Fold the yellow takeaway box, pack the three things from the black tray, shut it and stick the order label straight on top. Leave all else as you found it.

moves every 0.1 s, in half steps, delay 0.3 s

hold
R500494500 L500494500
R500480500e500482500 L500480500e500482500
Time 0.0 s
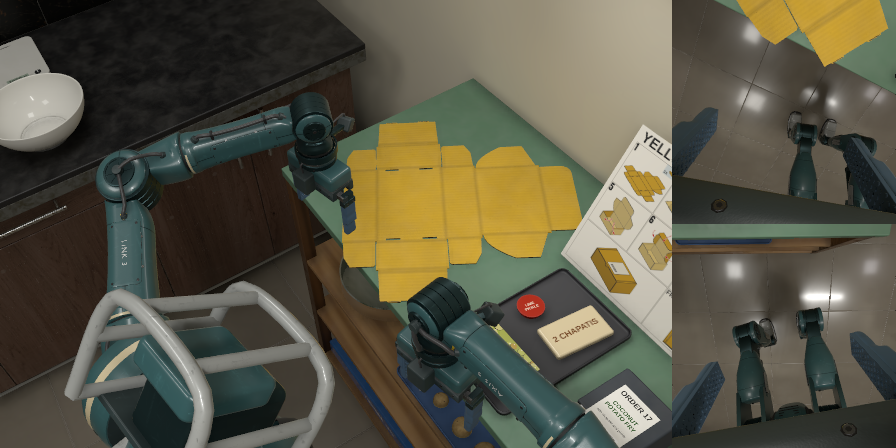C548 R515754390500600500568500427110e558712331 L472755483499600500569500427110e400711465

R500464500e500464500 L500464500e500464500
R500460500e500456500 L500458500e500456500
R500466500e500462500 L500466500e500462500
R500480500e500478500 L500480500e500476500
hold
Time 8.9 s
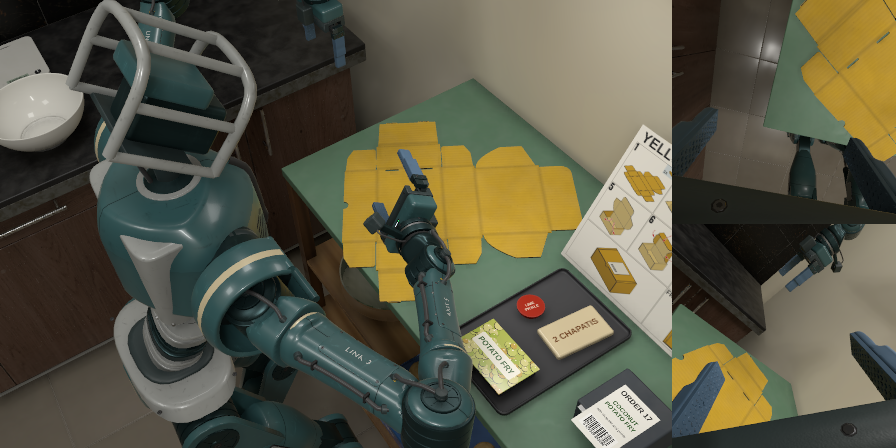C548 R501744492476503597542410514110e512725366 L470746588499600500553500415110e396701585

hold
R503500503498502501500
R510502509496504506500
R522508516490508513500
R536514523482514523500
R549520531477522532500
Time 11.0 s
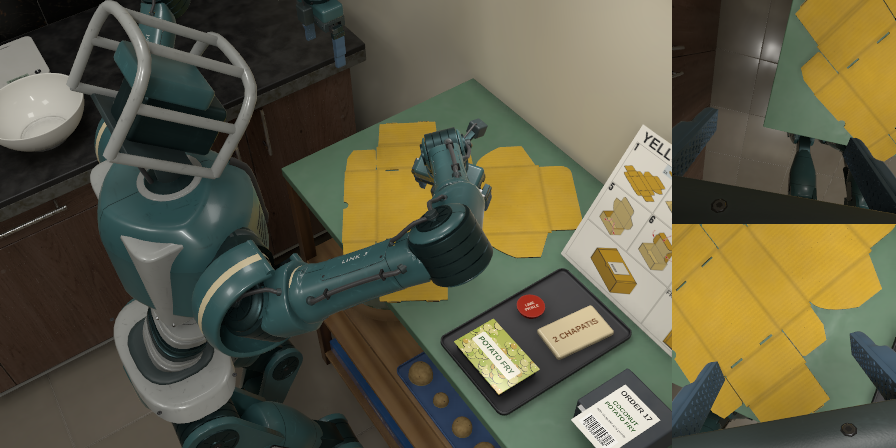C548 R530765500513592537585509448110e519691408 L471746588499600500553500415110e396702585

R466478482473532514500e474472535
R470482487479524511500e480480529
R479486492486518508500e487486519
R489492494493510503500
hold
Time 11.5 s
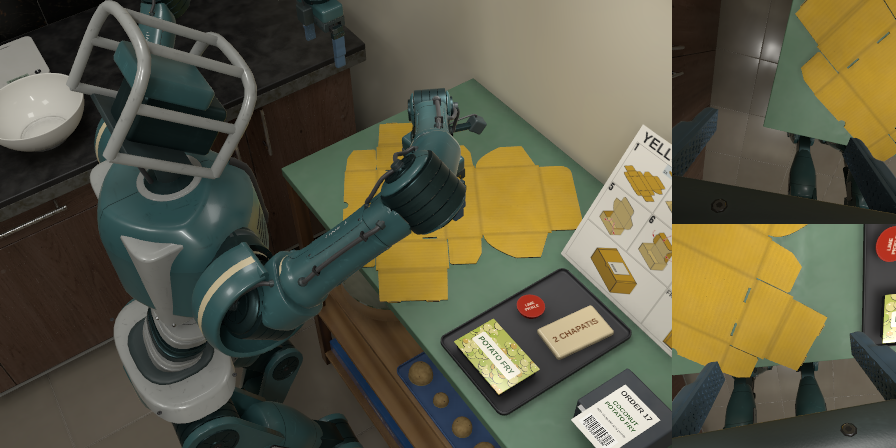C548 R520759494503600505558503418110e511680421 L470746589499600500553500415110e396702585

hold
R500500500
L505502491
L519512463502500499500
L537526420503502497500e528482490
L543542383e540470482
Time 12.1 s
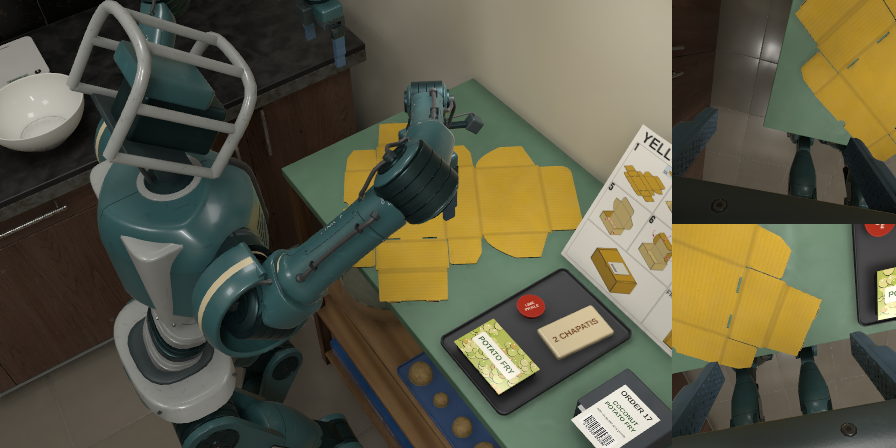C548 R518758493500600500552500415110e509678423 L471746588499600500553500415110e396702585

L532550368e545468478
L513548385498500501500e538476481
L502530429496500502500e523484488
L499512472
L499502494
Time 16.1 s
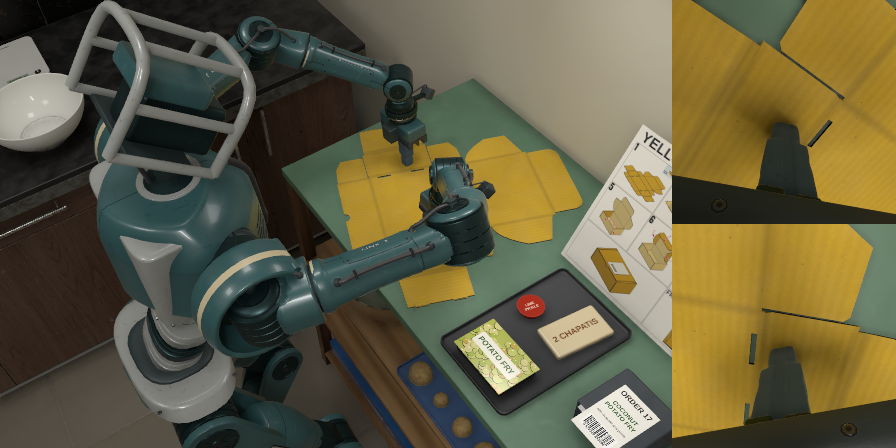C548 R527812508496600506552507415000e526721439 L509813570505600494553493415000e439727575

R534508507 L470508482
R536508513e496510515 L471508478
R549508531e489520535 L462506458
R560506548e481534552 L452504436e479488511
R566506556e472546565 L451504428e479496511
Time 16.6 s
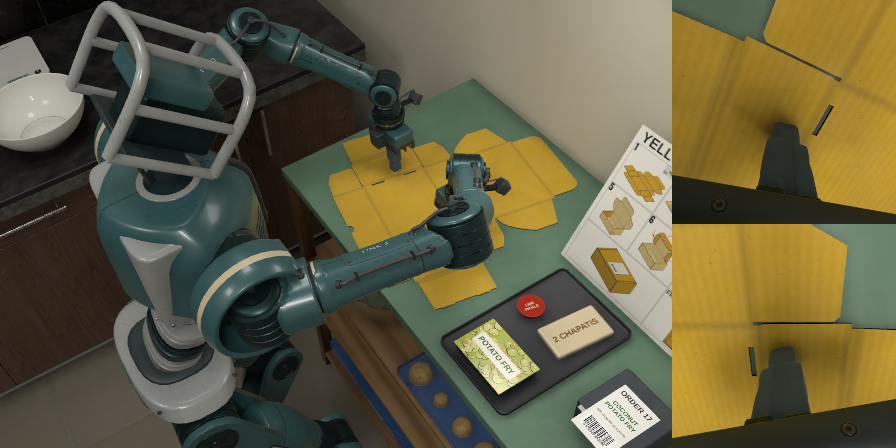C548 R535811509496600506552507415000e526724440 L502813566505600495553493415000e434724578

R564504555e463546571 L454502431e482500510
R533502529 L478498464e495496502
R494500496 L502496505
R475496478 L519494529
R469492474 L521492532
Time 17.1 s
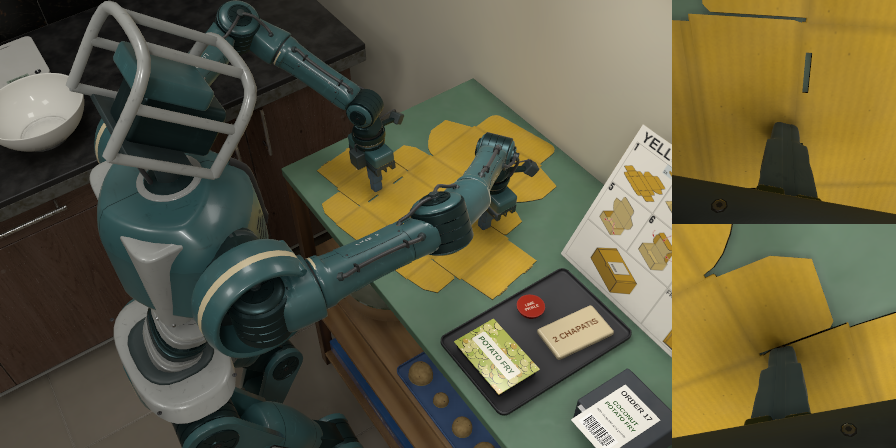C548 R550811521496600505552506415000e520732454 L491813551504600494553493415000e429721581

R469490474 L523492533
R469492474 L522492534
R472494475 L521494532
R474494474 L522494534
R493490475498500501500e506478478 L521492543503500501500
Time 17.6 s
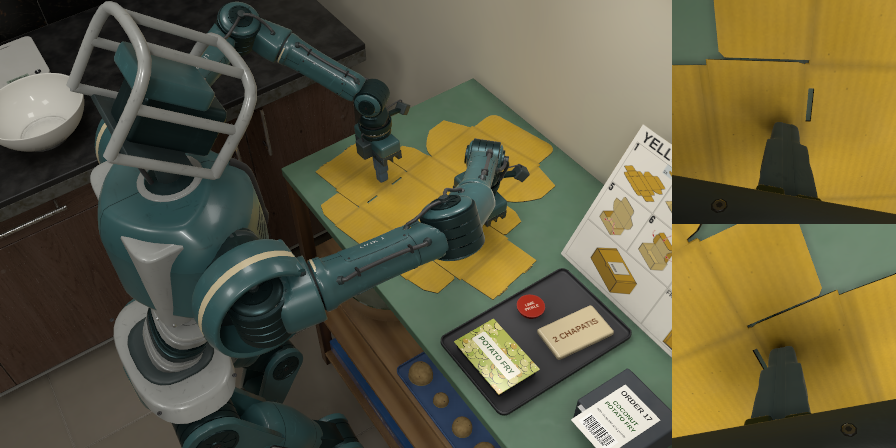C548 R543810515497600506552507415000e523728447 L496811559504600494553493415000e429722581

R519488474496500500500 L518490556
R548488475495500498500 L515488570505500502500
R569488474494500496500 L516486580509500505500
R574494480492500497500 L518492575509500505500
R565504489494500496500 L519504564506500504500
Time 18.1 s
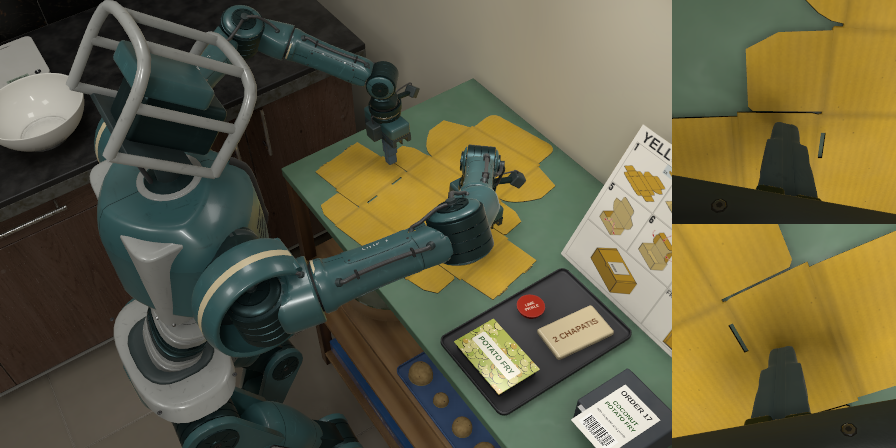C548 R542807508497600504552505415000e526723441 L501809571503600495553494415000e431724580

R551516502494500496500 L523518547505500502500
R541524508 L526524534505500502500
R526520508497500497500 L518520521
L508508508
hold
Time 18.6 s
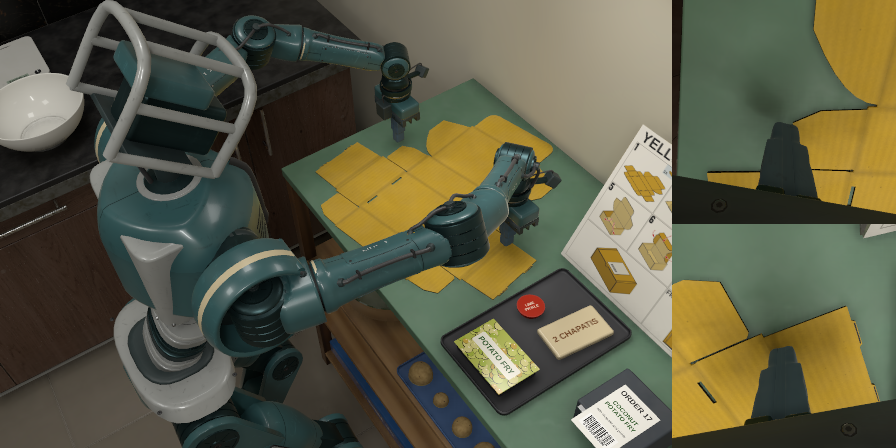C548 R559808505500600498552498415000e525728444 L506809587499600501553501415000e436728577

hold
R476498510503500501500 L500498470499500498500
R453496523503500503500e506492493 L499496444497500499500e495476504
R453498523e499482503 L498498442497500499500e502482499
R469506514503500501500 L501506458497500499500e499490498
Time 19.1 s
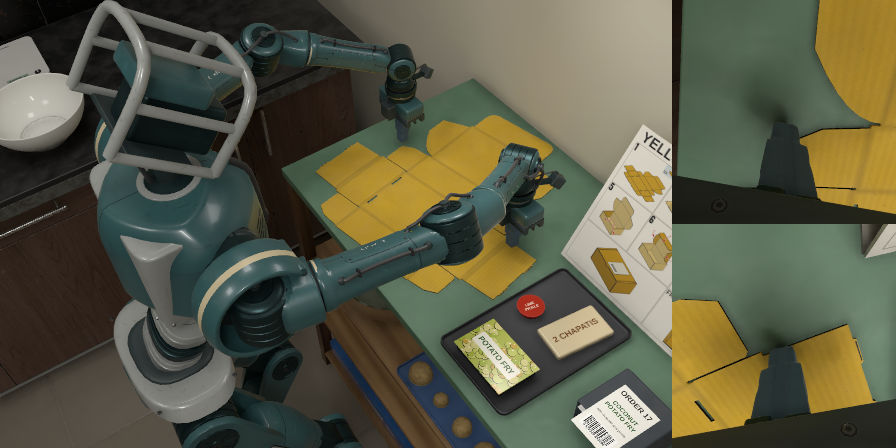C548 R561810506501600497552497415000e523731448 L508811589499600502553502415000e439731574

R484514507 L499516478
R495518502 L501518493
R500514500 L501512497
R499508498 L502506499
R492508492 L507506501
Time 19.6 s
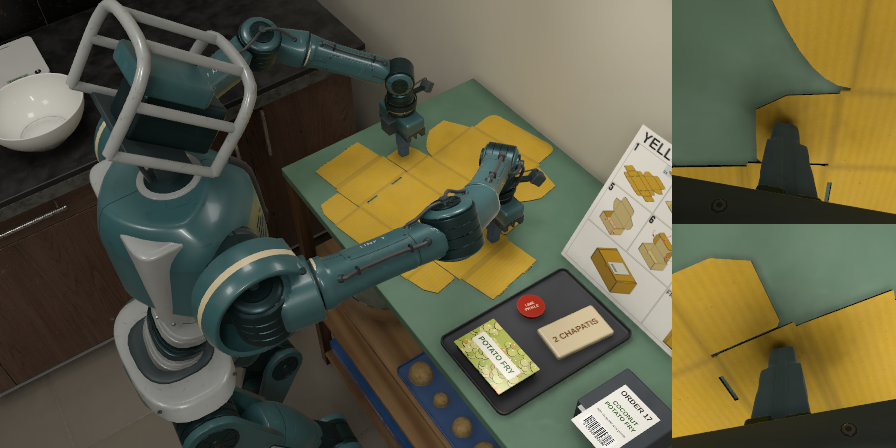C548 R552811510500600500552500415000e523729447 L508813578500600500553500415000e439728575

R485508487 L515506504
R479508483 L522506506
R476508480 L522506506
R474508481 L521506504
R476506484 L519506503
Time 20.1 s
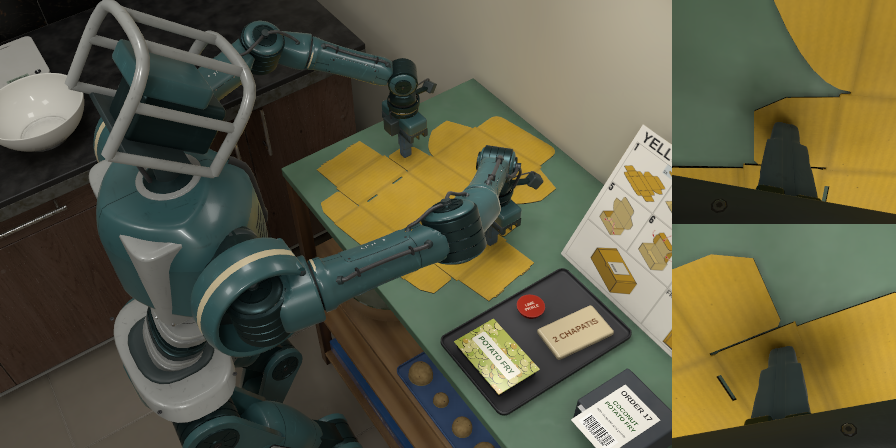C548 R550812509501600501552500415000e524728446 L510813578500600500553500415000e440729574

R484502489 L514502503
R496496495e498486496 L507496501
R505488498 L501486502
R513480501 L496480506
R527486501 L489486516
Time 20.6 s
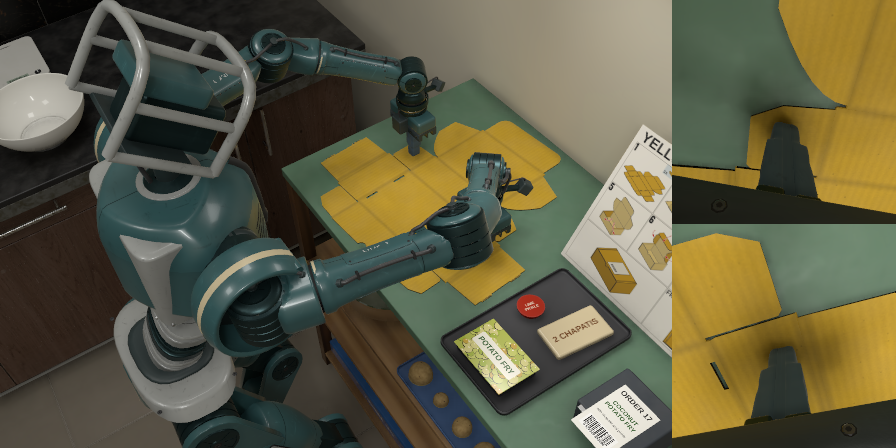C548 R545812506500600500552500415000e526725441 L514813579500600500553500415000e444732570

R540498502497500499500 L485498526
R546506501 L483504531503500501500
R548504501497500499500 L481504532
R548504501 L480504533503500501500
R542504501499500498500 L482504530e491496508
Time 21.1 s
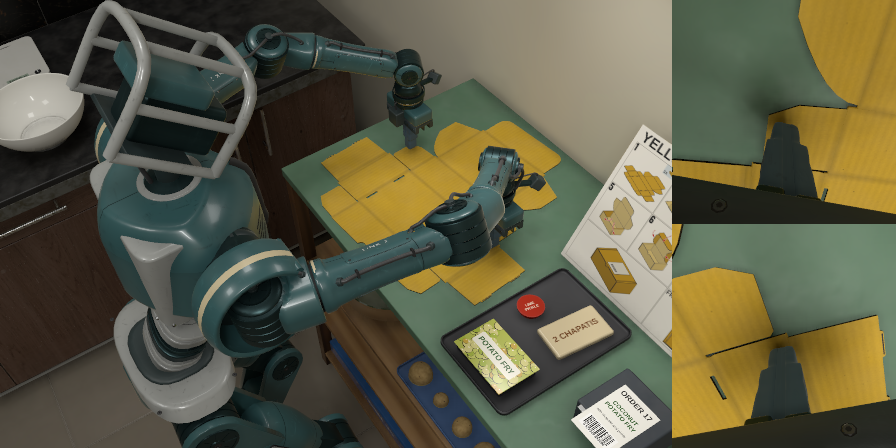C548 R552809506500600499552499415000e525725442 L512810583500600500553500415000e442730572

R527504501 L488502518
R511502500
hold
hold
R503508512500496500500 L495510493501494502500
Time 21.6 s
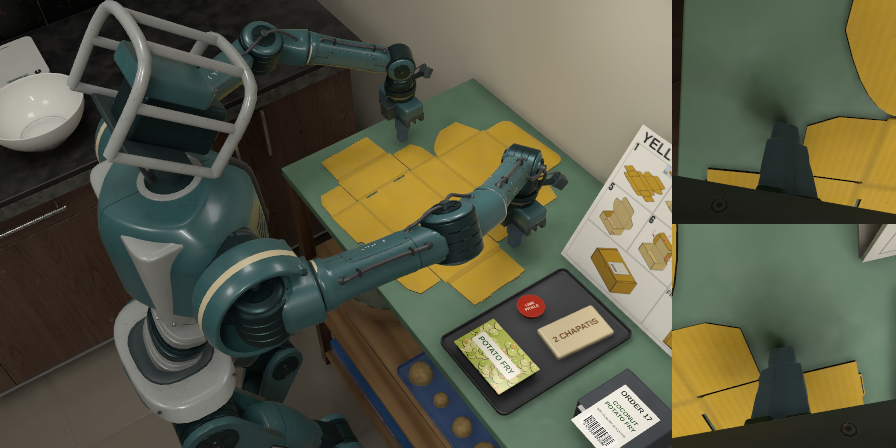C548 R562810506501600498552498415000e523731448 L508811590499600502553502415000e439730575

R505514522500492500500 L490518487501490502500
R502516525500490500500 L491520484500490500500
R499510522500492500500 L498512486
R495506518 L504506483500496500500
R490506517 L509506481
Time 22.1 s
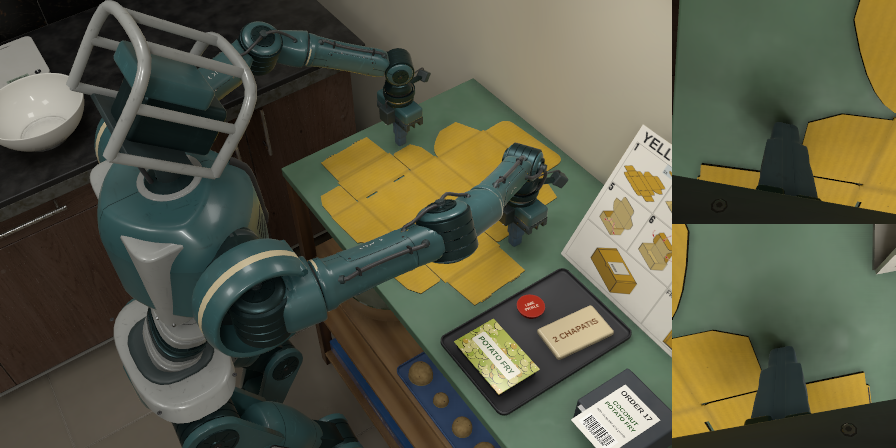C548 R563812508501600498555498417000e522734451 L507813588498600502556503417000e439730575

R490500513 L509500485
R493492510 L505492491
R494482507 L505482491
R492474508 L507474490
R490470513499500498500 L511470484500502500500
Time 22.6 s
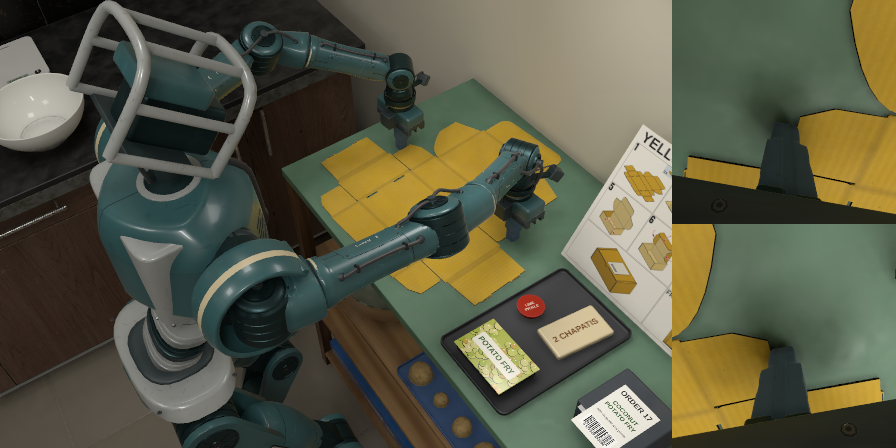C548 R562812511501600497557497418000e519736455 L507813586498600503559504419000e439730575

R488468516497500497500 L512466484503502503500
R484466522491498495500 L516466478507500506500
R483472521491498495500 L516472478507500506500
R495492504503500503500e503486497 L504490494497502497500e498488501
R511514484516500512500 L489514514484502488500
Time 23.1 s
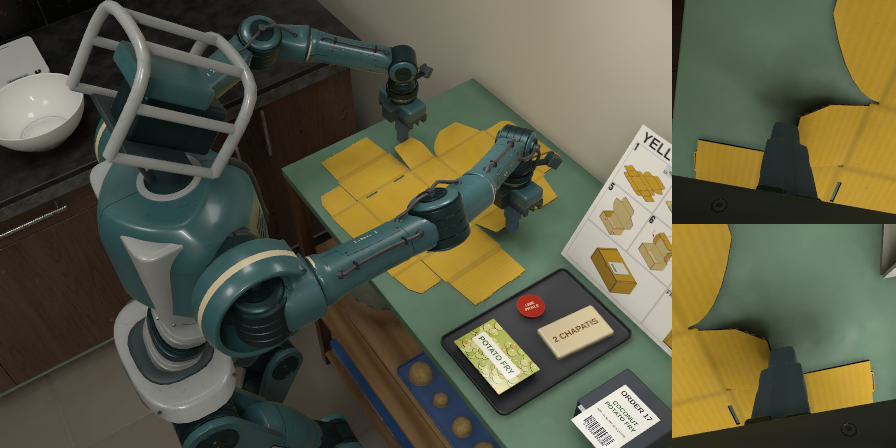C548 R561804513504600494557493418000e519732456 L508806584496600506559507419000e439726574

R515532478525500517500 L484532522475500483500
R512538484529500520500 L488538518471500480500
R503536497529500522500 L498536505471500478500
R496526506529500520500 L505526496471500478500
R491504510530500519500 L509504490471500478500
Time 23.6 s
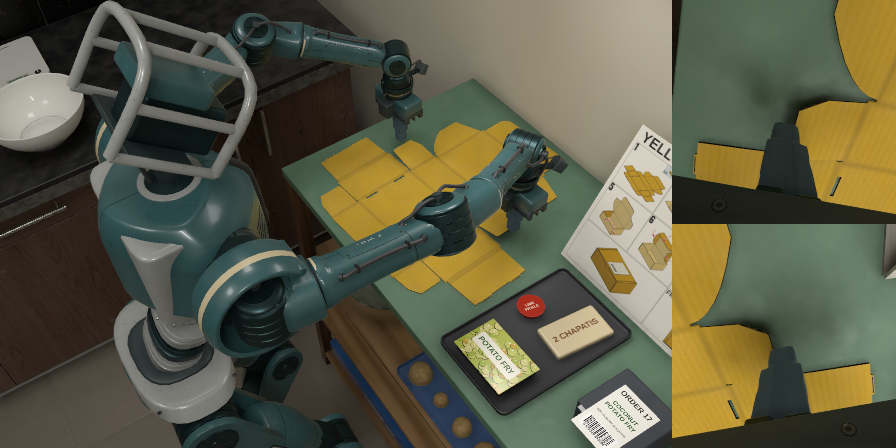C548 R562806511497600504558505419000e521731452 L507808586503600496559495419000e436726577

R492484512531502521500 L510482487471500480500
R487468519523502518500 L513466481478500484500
R478462529514500511500 L519462470484502489500
R467462545 L531464456e515484494
R462472554 L538472446e525480487
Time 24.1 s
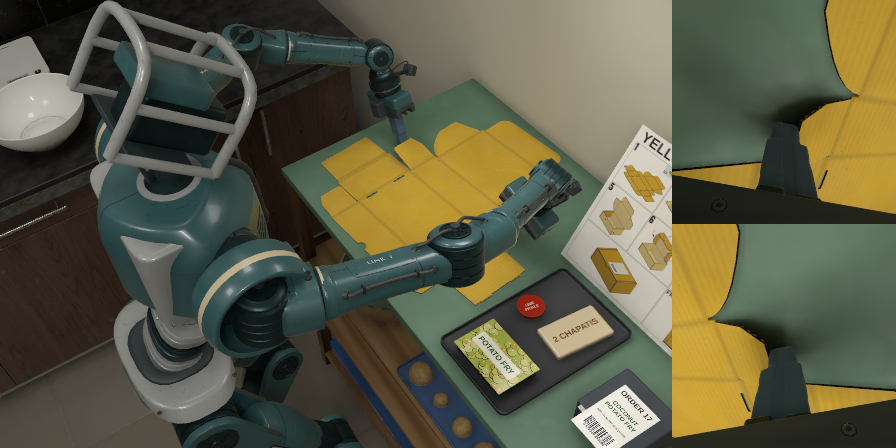C548 R561808513478593530553537424000e525739443 L508809584522593470555463425000e427735582

R460486557500500500500e487486534 L540484443e531488482
R459500555e484494538 L540500443e537500479
R460518553 L539520446e537508475
R464534548 L536534452
R473542538 L525542463
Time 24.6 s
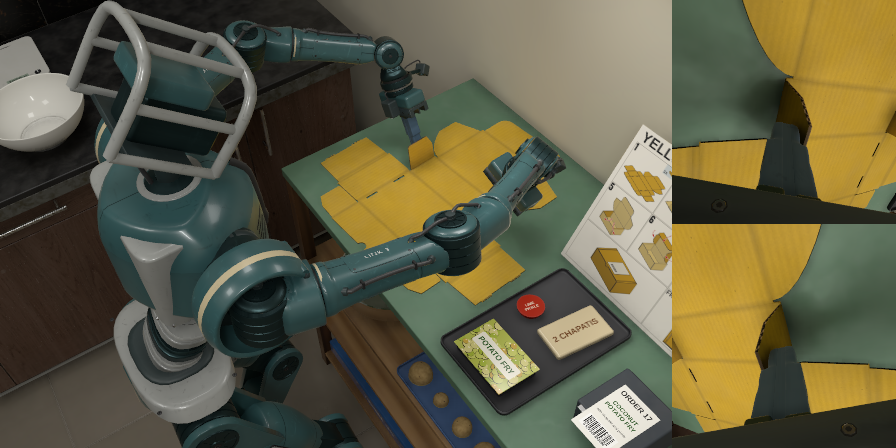C548 R553801526475591534552542426000e523736447 L517802572525591466553458426000e431733580

R483538525 L517538475
R490526513 L510526487
R499508503 L503506497
R512472484499500498500 L488472516503500501500
R527444466494500496500 L476444535503500503500
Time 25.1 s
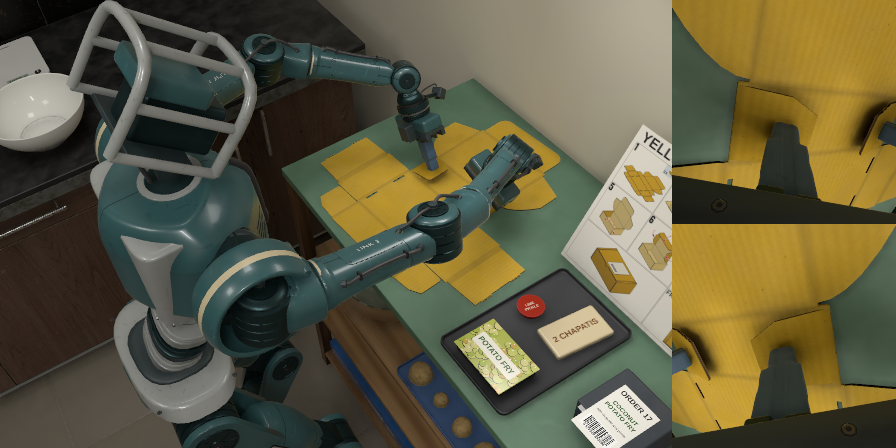C548 R545809535475591534552542426000e517741457 L524811561524591466553458426000e439737574

R536438452488500492500 L466438548510498509500e475448522
R537454445484500488500 L460454553516500512500
R533472440478500484500e517454473 L454472551522500516500
R525484437475500483500e510452474 L446486541525500517500
R503494427478500485500 L432494525522500515500
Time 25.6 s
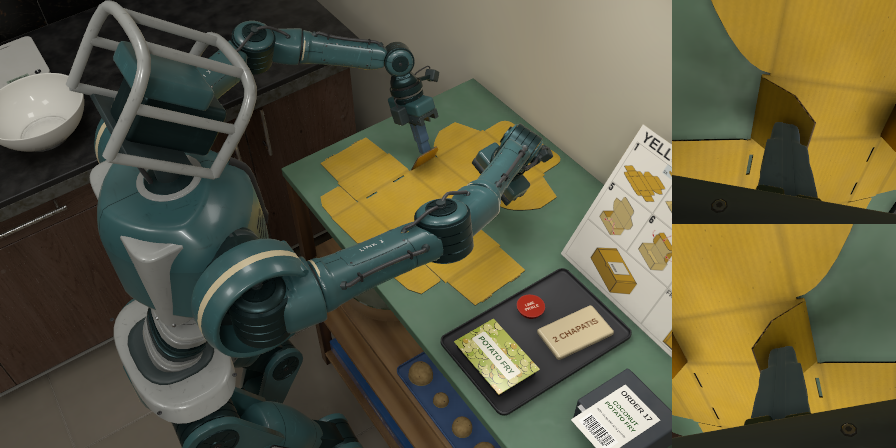C548 R551799528479594529554535424000e521735452 L519801569521593471555464424000e436731577

R481500417482500488500 L416502508516500512500
R467502414487500490500 L411504496514500511500
R459506417488498492500 L409508487511500510500e442472521
R447512425489498494500e506464438 L413514475510500507500e444476518
R438516433491500495500e503468448 L418518462507500506500e449482514
